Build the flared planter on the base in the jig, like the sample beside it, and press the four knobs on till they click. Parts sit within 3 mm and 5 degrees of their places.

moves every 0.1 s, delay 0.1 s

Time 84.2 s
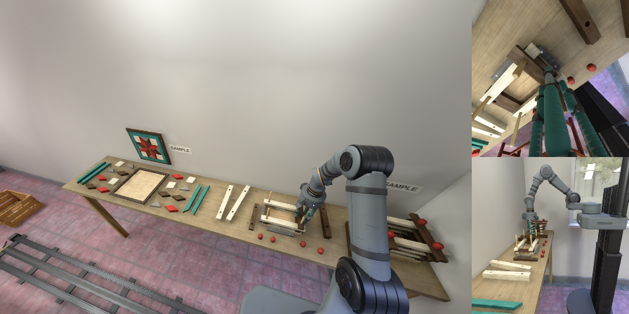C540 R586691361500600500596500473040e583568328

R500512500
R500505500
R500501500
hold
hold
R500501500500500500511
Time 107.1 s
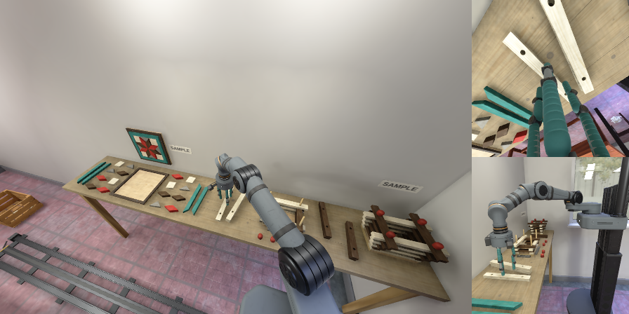C540 R484703398500600500596500473057e511607350

R500517500500502500500
R500519500
R500515500
R500509501500500500460
R501505500500500500460
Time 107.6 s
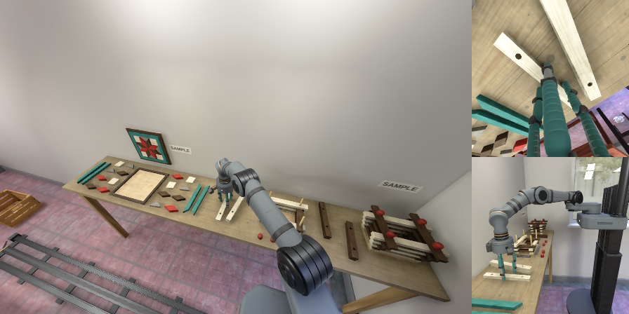C540 R484711398500600500596500470058e510613351

R500503500500500500460
hold
hold
R500500500500500500460
R500500500500500500460
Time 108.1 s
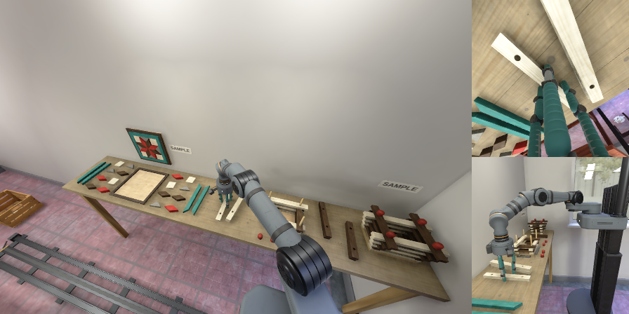C540 R484712398501600500595499470046e510615351

R500500500500500500490
R500500500500500500490
R500500500500500500490
hold
hold
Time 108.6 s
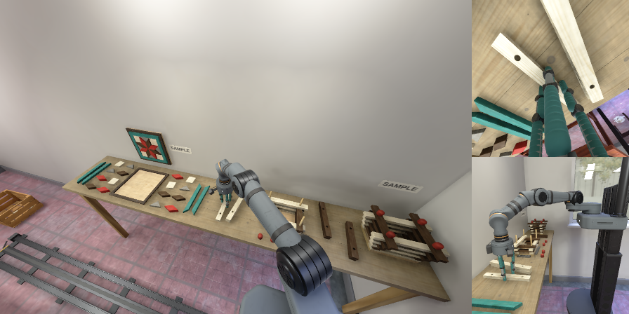C540 R484712398500600500595499470041e510615351

R500493500
R501483500
R504468498500502500500
R510457494500506500500e514461494
R519452487500512500500
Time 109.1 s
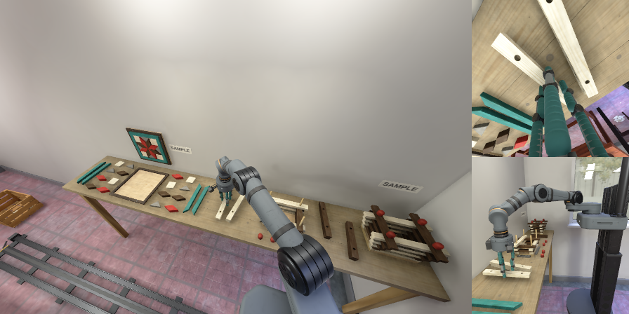C540 R485705397500600500595500469040e511608350

R529453481499517500500
R536457477499521500500
R539462474498523500500
R541466472498524500500
R543468471499525500500
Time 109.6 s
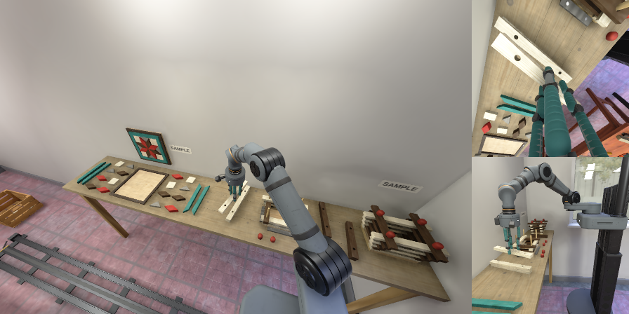C540 R500681388500600501580501440040e526580342

R545471470499527500500
R546474470498528499500
R547478469498528499500
R548481469498528500500
R549485468499529500500
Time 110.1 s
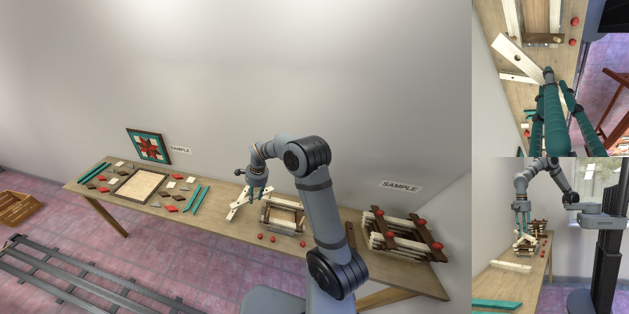C540 R525666372500600501542501409040e545561326

R550489467499530499500
R548496469498528499500
R544503472498526500500
R535509478499521500500
R526512483500515499500
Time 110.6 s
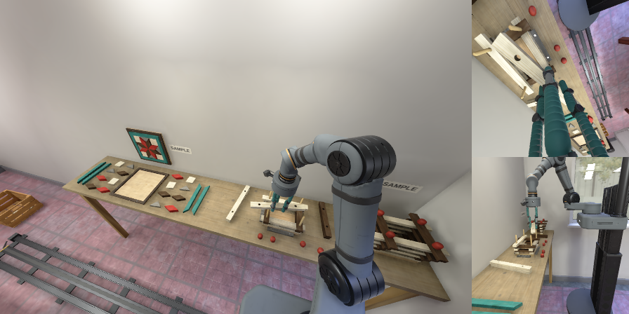C540 R551662355499600500490500400040e563551311

R516510489500510499500
R508508494499505500500
R503505498499502500500
R501503500
R500502500
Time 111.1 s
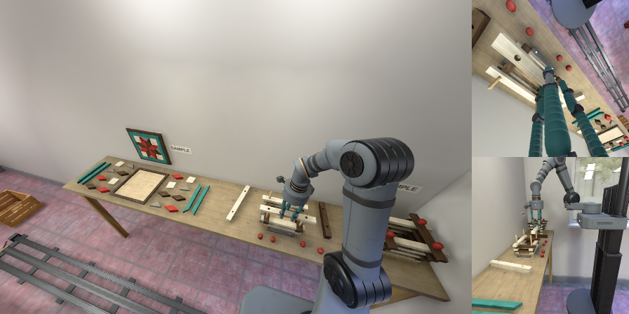C540 R559667350499600500473499404040e567551310

hold
hold
hold
R503501508
R506503515
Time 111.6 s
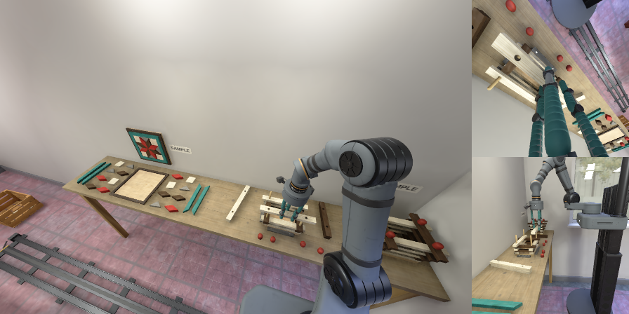C540 R559668350500600500473500404040e567552311

R506508515
R504511512
R502509506
R500507502
R500508500501501500500
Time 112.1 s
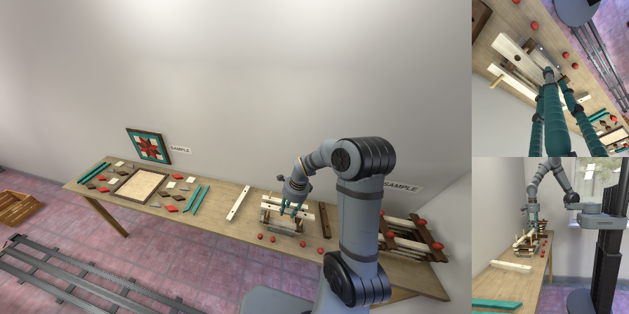C540 R561672356500600499473499404040e567555317

R500511500
R500520500
R500530499
R500534500
R500532500
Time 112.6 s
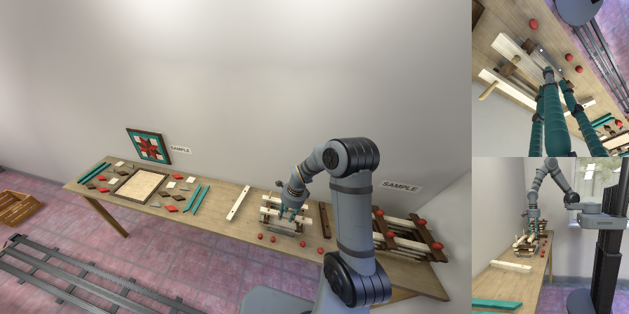C540 R561684356500600500473500404040e566559324

R500524500
R500514499
R500506499
hold
hold
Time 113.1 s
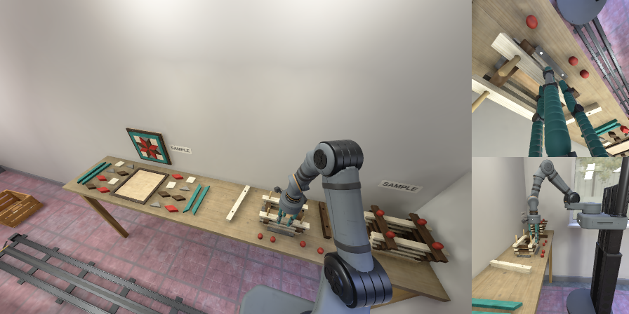C540 R561692356500600500473500404040e566566331

R500502499499500500511
hold
R500501500
hold
R500495500
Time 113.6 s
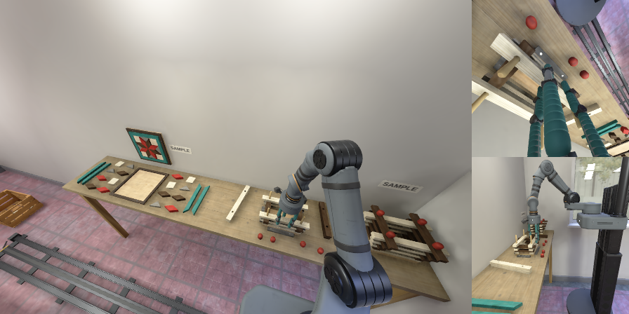C540 R561693356500600499473499404052e566566331

R500487500
R500473500500500500506
R501458500500499500500
R508454498500496500500
R520459496500491500500
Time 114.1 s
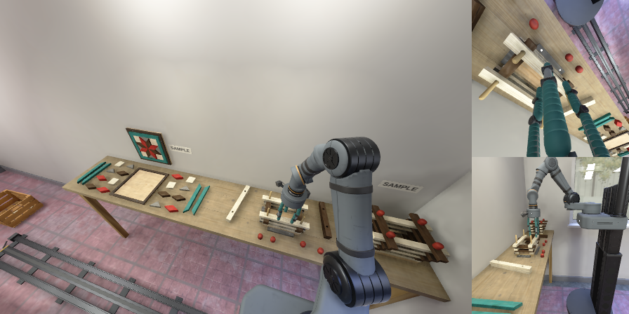C540 R562679356500600500474500403057e567559323

R536471494500484500500
R550485492499477500500
R559497489499473500500
R562507488500471500500
R561514488500471500500
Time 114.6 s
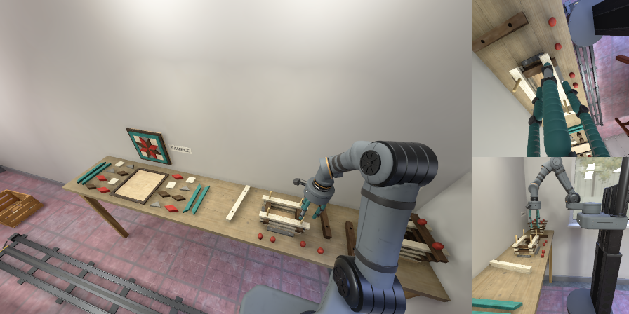C540 R586669352499600500512500401057e580554311

R559518488500472499500e539514498
R558521489500472499500
R558523489500472499500
R557524489500473500500
R556526490501473500500
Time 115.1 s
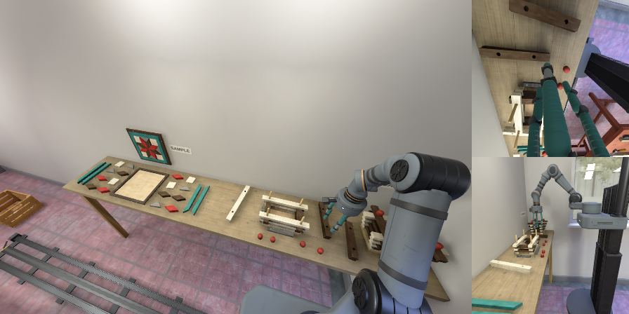C540 R618680346500600499561500421058e601562310

R554527490501474499494
R551528490501476499500
R543526492501479499500
R534522493500483499506
R523516496500488499500
